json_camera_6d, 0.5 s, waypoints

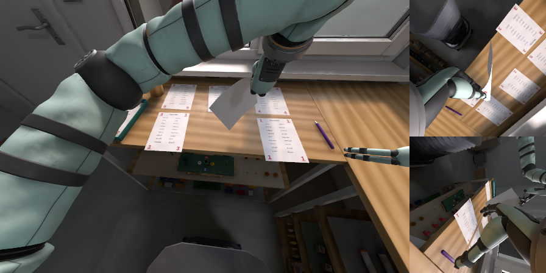R 428 47 348, 9 3 100, -99 -6 9, 81, tips 13 -19 99, 17 98 99, 3 98 100. L 121 -140 329, 14 -39 91, 5 -91 -40, 0, tips 13 -35 106, 15 -43 105, 5 -37 58. Base. Head 6 36. Camera 450, -3 -59 -80
{"right": {"position": [0.428, 0.047, 0.348], "rotation": [-0.064, 0.998, -0.022, -0.994, -0.062, 0.092], "gripper": 0.081, "thumb": [0.013, -0.019, 0.099], "index": [0.017, 0.098, 0.099], "middle": [0.003, 0.098, 0.100]}, "left": {"position": [0.121, -0.140, 0.329], "rotation": [-0.988, -0.100, 0.114, 0.046, -0.914, -0.403], "gripper": 0.000, "thumb": [0.013, -0.035, 0.106], "index": [0.015, -0.043, 0.105], "middle": [0.005, -0.037, 0.058]}, "base": [0.000, 0.000, 0.000], "head": [0.107, 0.628]}

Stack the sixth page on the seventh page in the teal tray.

{"right": {"position": [0.428, 0.047, 0.348], "rotation": [-0.064, 0.998, -0.022, -0.994, -0.062, 0.092], "gripper": 0.081, "thumb": [0.013, -0.018, 0.099], "index": [0.017, 0.098, 0.099], "middle": [0.003, 0.098, 0.100]}, "left": {"position": [0.120, -0.140, 0.330], "rotation": [-0.988, -0.100, 0.114, 0.046, -0.914, -0.403], "gripper": 0.000, "thumb": [0.013, -0.043, 0.104], "index": [0.015, -0.036, 0.104], "middle": [0.005, -0.037, 0.058]}, "base": [0.039, 0.054, 0.093], "head": [0.107, 0.628]}
